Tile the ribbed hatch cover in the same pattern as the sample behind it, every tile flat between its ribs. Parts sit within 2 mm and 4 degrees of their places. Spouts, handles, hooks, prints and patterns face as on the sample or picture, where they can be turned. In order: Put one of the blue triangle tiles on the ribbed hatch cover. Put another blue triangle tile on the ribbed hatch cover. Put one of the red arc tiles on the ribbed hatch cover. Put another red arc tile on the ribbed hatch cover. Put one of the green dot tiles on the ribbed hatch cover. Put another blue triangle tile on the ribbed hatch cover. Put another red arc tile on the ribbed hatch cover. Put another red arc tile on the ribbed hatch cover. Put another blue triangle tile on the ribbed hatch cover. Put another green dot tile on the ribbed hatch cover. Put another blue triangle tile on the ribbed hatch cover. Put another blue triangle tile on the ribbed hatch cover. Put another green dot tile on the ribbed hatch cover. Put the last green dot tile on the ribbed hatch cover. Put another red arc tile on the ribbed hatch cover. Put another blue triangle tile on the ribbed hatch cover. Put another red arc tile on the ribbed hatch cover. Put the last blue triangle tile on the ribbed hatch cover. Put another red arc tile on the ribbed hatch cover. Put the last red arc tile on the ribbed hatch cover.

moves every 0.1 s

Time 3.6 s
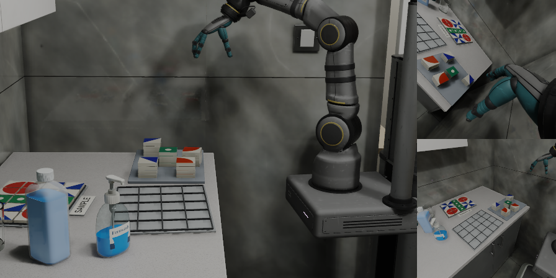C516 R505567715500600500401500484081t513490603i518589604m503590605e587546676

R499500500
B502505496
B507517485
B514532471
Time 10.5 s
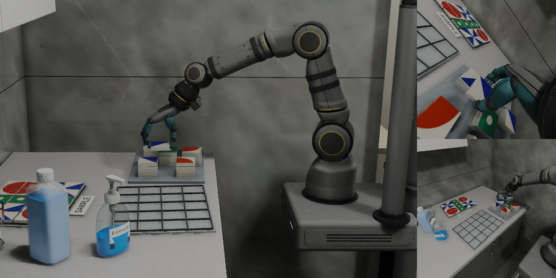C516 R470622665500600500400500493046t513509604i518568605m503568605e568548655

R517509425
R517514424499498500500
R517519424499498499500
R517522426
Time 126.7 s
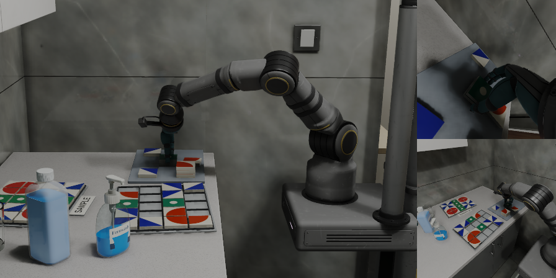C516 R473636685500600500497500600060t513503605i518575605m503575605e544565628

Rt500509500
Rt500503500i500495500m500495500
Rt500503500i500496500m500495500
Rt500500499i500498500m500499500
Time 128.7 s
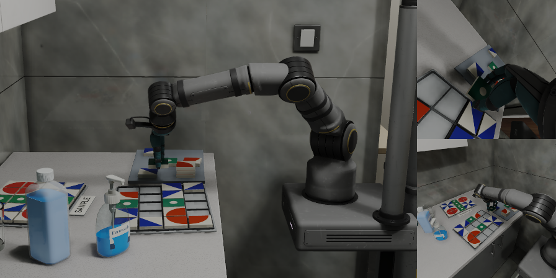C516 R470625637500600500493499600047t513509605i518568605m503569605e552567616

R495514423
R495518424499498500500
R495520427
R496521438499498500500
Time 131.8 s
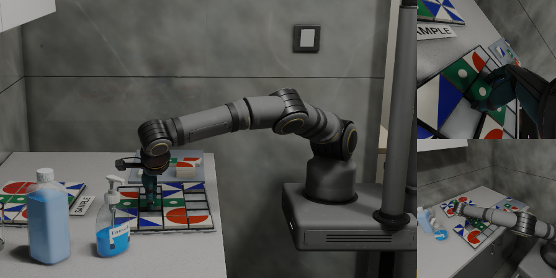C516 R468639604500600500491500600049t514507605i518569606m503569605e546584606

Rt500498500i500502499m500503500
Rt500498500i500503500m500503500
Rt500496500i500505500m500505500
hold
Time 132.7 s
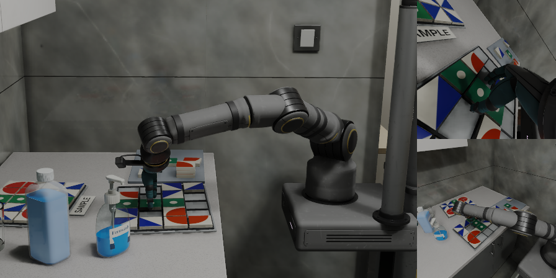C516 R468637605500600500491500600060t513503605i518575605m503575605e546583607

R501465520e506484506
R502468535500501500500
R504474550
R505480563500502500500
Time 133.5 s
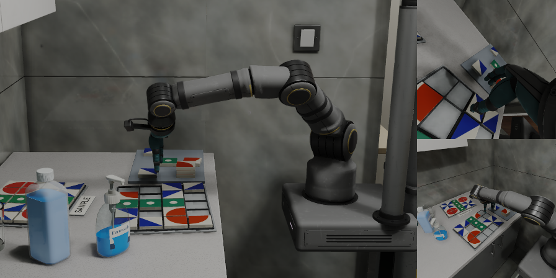C516 R470625634500600500493500600060t513503605i518575605m503575605e552569614

R506499578
R506501578500502500500
R506503577
R505507577
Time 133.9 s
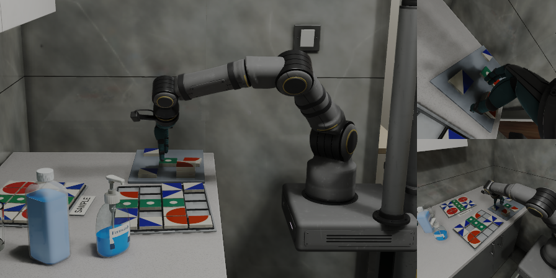C516 R472625659500600499495501600060t513503605i518575605m503575605e552564621

R505511577501501500500
R505515572501501500500
R505518563
R504519548500501500500
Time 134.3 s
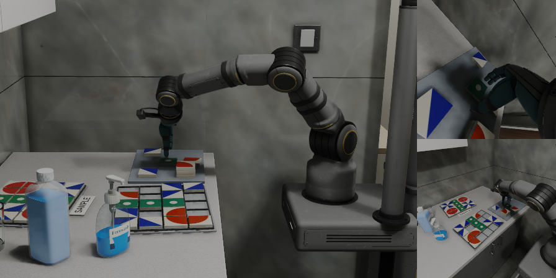C516 R473630680500600500496500600060t513503605i518575605m503575605e548563627

R502518530
R501514516
R500509507
hold
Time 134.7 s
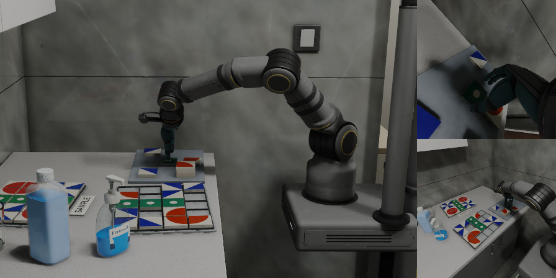C516 R473634686500600500496500600060t513503605i518575605m503575605e545564629

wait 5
R500500500
hold
R500500499
hold
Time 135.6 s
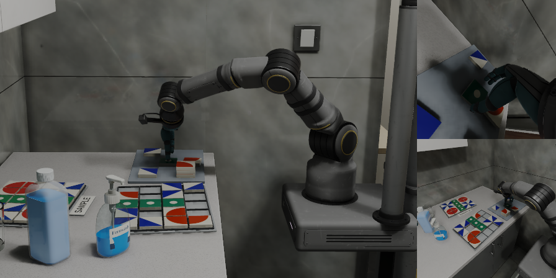C516 R473634686500600500496500600060t513503605i518575605m503575605e545564629

R500500500
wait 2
R500507500500502500500
R500513500
R500516499500503500500
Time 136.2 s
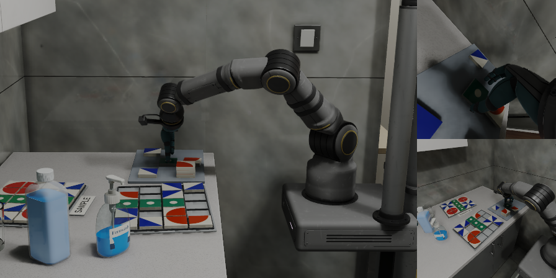C516 R473636686500600500497500600060t513503605i518575605m503575605e545565629

R499513500
R500508500
R500504501500500500500
hold
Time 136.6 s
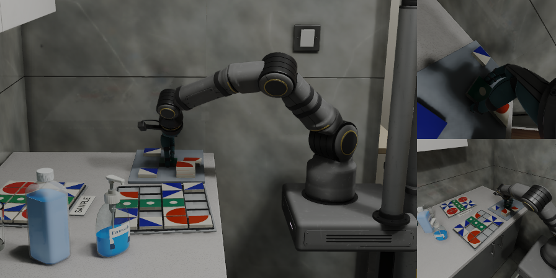C516 R473639685500600500499500600060t513503605i518575605m503575605e543566628

hold
hold
Rt500501500i500497500m500497500
Rt500507500i500495500m500495500
Rt500509500i500495500m500495500
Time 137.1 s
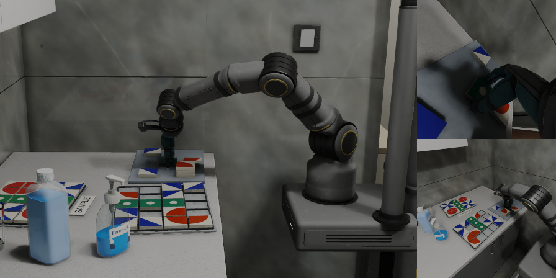C516 R473639685500600500499500600053t513506605i518571605m503572605e543566628

Rt500503500i500495500m500495500
Rt500503500i500496500m500496500
Rt500502500i500498500m500499500
Rt500507500i500497500
Rt501511499i500495500m500498499
R500497500
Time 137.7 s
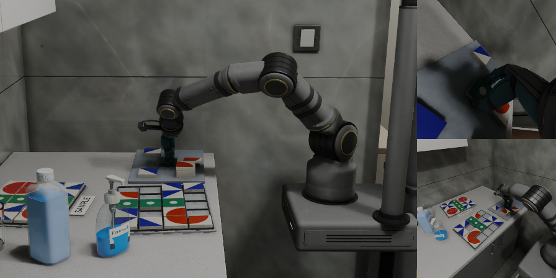C516 R473639685500600500499500600047t513509605i518569605m503570605e543566628

R500487498t501511499i500492499m500495499
R501474494t500510499i500491499m500494499e510493497
R505467482
R509466468500499500500t500511499
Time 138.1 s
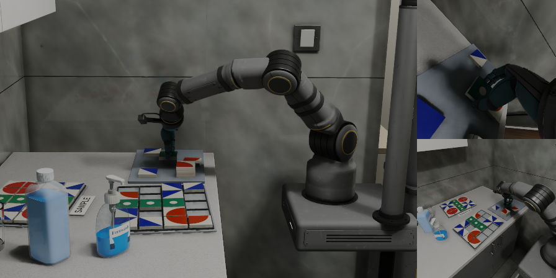C516 R474634684500600500499500600047t513509605i518568605m503569605e546565627

R514471450500498500500
R518477438
R520484430500498500500
R522491426500498500500
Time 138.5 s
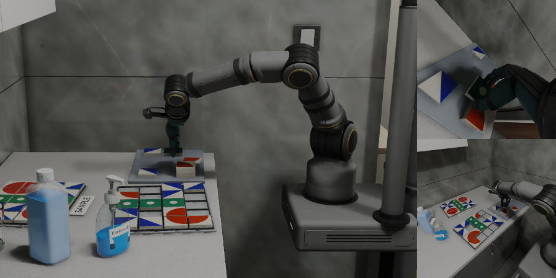C516 R478626668500600500497500600046t513509605i518568605m503569605e556560623

R522496425500497499500
R522499424
R522502424500498499500
R522506424500498500500
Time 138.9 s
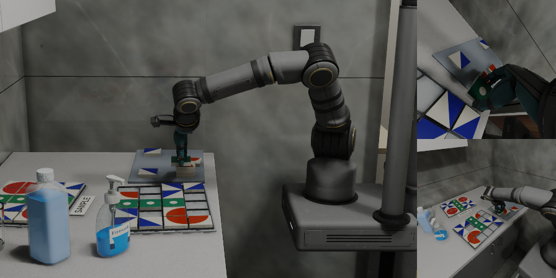C516 R485625642500600501494499600046t513509605i518568605m503569605e565559618

R522511424499497500500
R522516425
R521519427499497499500
R520521433
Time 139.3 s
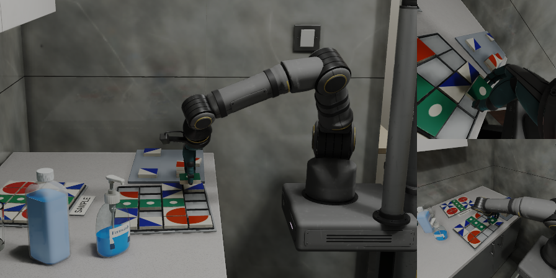C516 R492630619500600500491500600046t513509605i518568605m503569605e570561613

R516520447
R511518463
R506513480500499500500
R502507491
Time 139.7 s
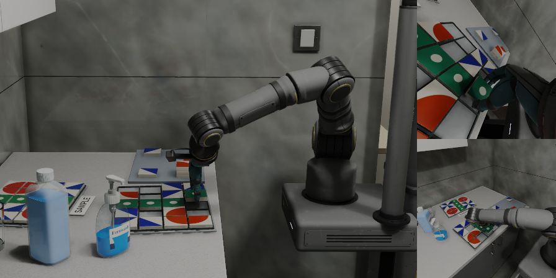C516 R495635608500600500490500600046t513509605i518568605m503569605e571565607

hold
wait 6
R500499502
hold
hold
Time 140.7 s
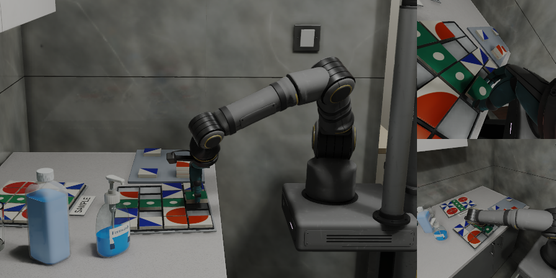C516 R496635607500600500490500599046t513509605i518568605m503569605e571566607

hold
R500505501
R500510501500501500500
R500512501
R500510501
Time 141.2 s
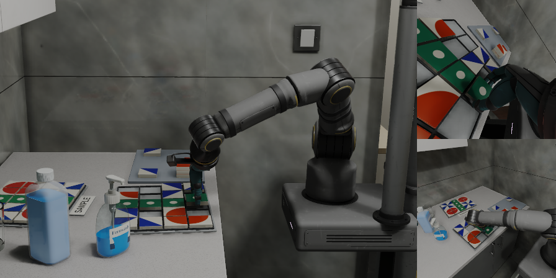C516 R496638607500600501490499600046t513509605i518568605m503569605e571566606

R500506501
hold
hold
hold
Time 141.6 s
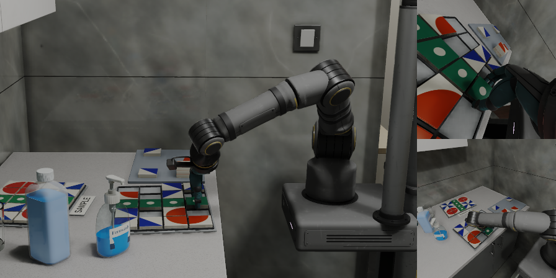C516 R496639607500600501491499600046t513509605i518568605m503569605e571567606

hold
R499500501t500506500i500496500m500498500
Rt500501500i500499500m500499500
Rt500499500i500501500m500501500
Rt500499500i500502500m500502500
Rt500498500i500503500m500503500
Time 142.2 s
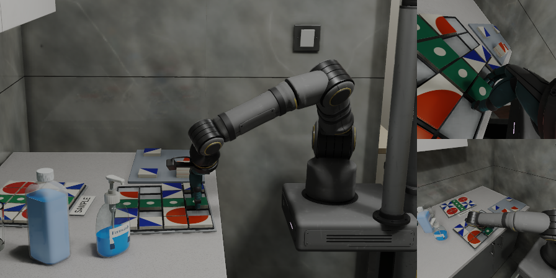C516 R496639607500600501491499600050t512507605i518570605m503570605e571567606

Rt500497500i500503500m500503500
Rt500495500i500505500m500504500
Rt500497500
hold
Rm500501500
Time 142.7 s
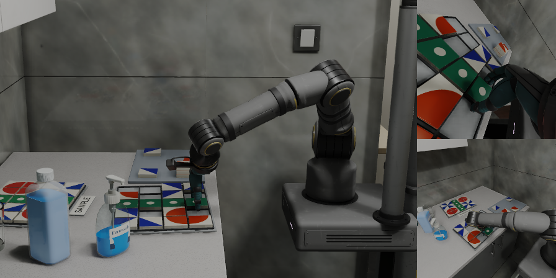C516 R496639607500600501491499600059t512503605i518575605m503574605e571567606

R500492503
R499479506
R498469515
R495465528499501500500
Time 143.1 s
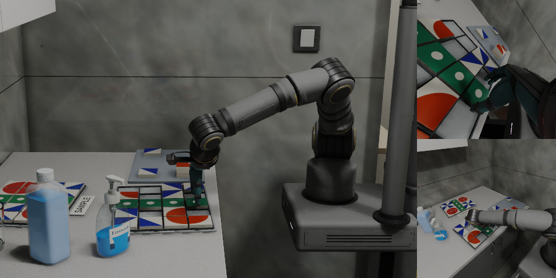C516 R495635608500600501491499600059t512503605i518575605m503575605e571565608

R493468543500502500500
R491474557500503500500e500482522
R489481567500503500500e498484522
R489488573500503500500e495487521
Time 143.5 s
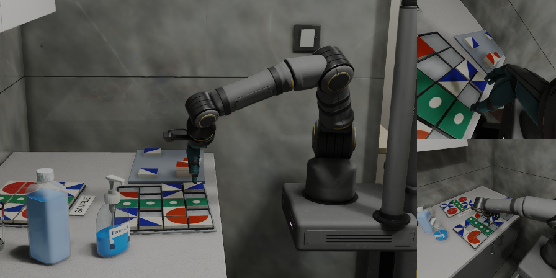C516 R494627620500600500493500600059t512503605i518575605m503575605e572560614

R488495575500503500500
R488500576500503500500
R488505574500503500500
R489507572500503500500
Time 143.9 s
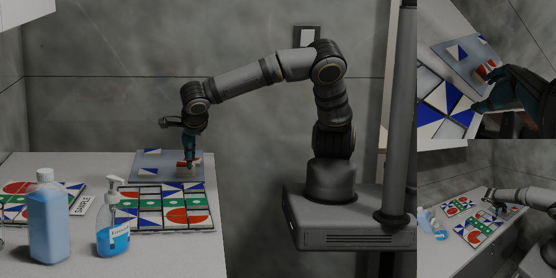C516 R489626644500600500496500600059t512503605i518575605m503575605e569557620

R491509562
R494509547501502500500
R496507529
R498505515
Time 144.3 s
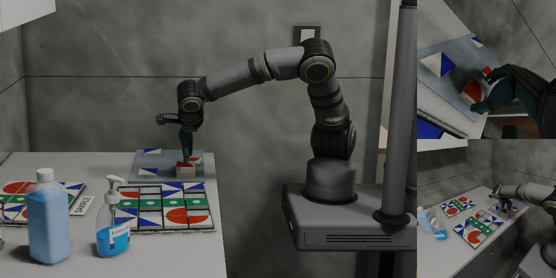C516 R487628660500600500498500600059t512503605i518575605m503575605e564557622

hold
R499501503
hold
hold
hold
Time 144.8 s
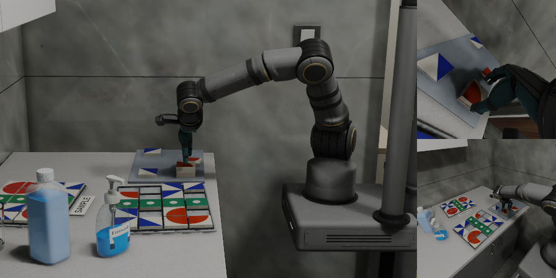C516 R487629662500600500499500600059t512503605i518575605m503575605e563557622

hold
hold
R500500500
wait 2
R500507500
R499514500
R499516500
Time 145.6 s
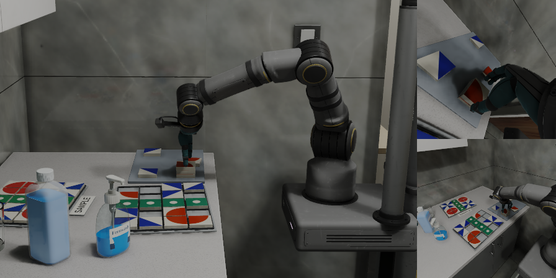C516 R487630662500600501499499600059t512503605i518575605m503575605e563558622

R499513500
R500508501
hold
hold
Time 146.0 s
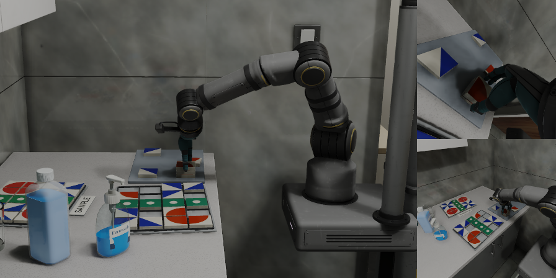C516 R487634662500600501499499600059t512503605i518575605m503575605e562559621

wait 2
Rt500501500i500497500m500497500
Rt500507500i500495500m500495500
Rt500508500i500495500m500495500
Rt500503500i500495500m500495500
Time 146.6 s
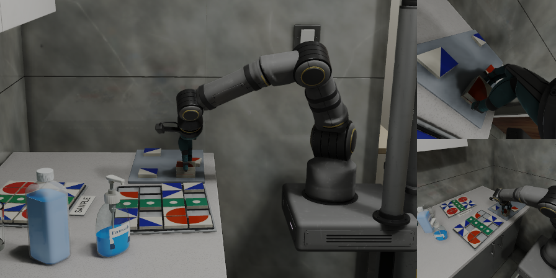C516 R487634662500600501499499600050t513508605i518571605m503571605e562559621

Rt500503500i500496500m500496500
Rt500502500i500498500m500499500
Rt501507500i500497500m500499500
Rt501511499i500495500m500498500
R499498500
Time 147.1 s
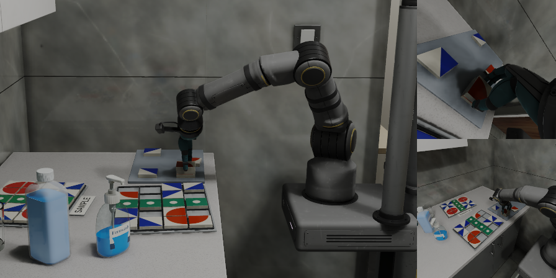C516 R487634662500600501499499600047t513510605i518569605m503570606e562559621

R498492500499499500500t500511498i500493499m500495499
R497486498499496500500t500511499i500491499m500494499
R493482495500490500500
R488483490500483500500
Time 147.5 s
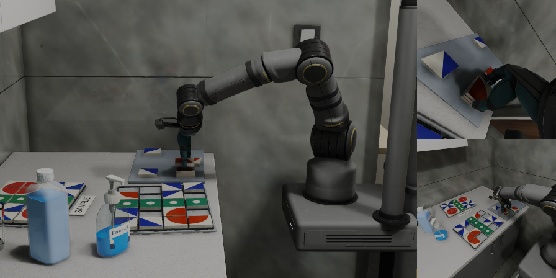C516 R486630661500600500493500600046t513509605i518568605m503569605e563558622

R481487485500475500500
R476492480500468500500
R472496477500464500500
R470498475500461500500
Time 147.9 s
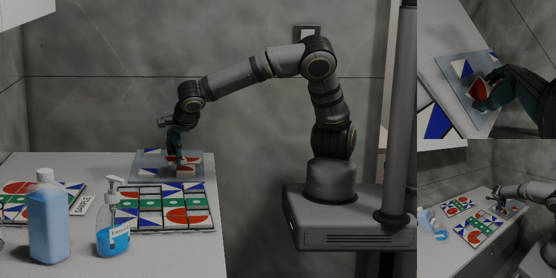C516 R479628655500600500463500593046t513509605i518568605m503568605e565555625

R469499474500460500500
R469499473500459500500
R469499473500459501500
R469499473499459501500
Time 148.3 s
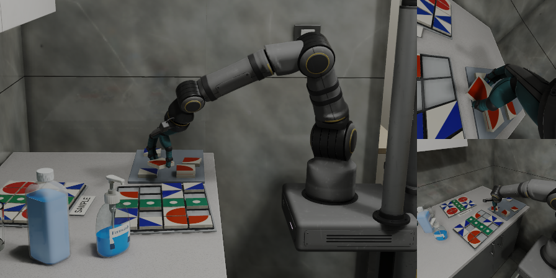C516 R470628647501600501428500569046t513509605i518568605m503568605e564554629

R469500474499459501500
R469503474499459500500
R469506474500459500500
R469510474500459501500
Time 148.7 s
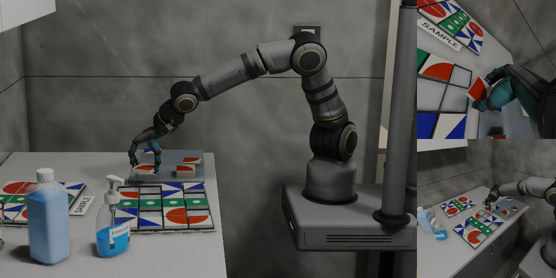C516 R461629638501600501406501534046t513509605i518568605m503568605e560554633

R470513475499460501500
R472515477499463501500
R478516483499471501500
R485514488499480501500
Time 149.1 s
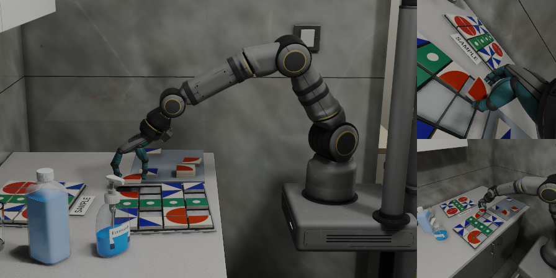C516 R453633632500600501400500498046t513509605i518568605m503568605e552556639

R492511494499488500500
R496506497
hold
hold
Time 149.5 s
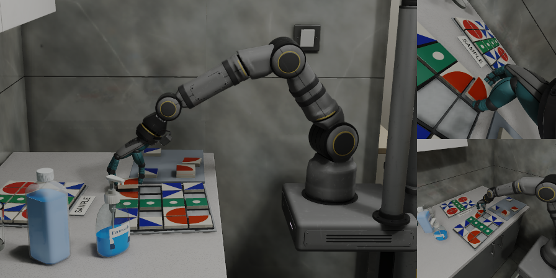C516 R451636630500600500401500490046t513509605i518568605m503568605e549558641

hold
hold
R501504501
R501509501
R501511501
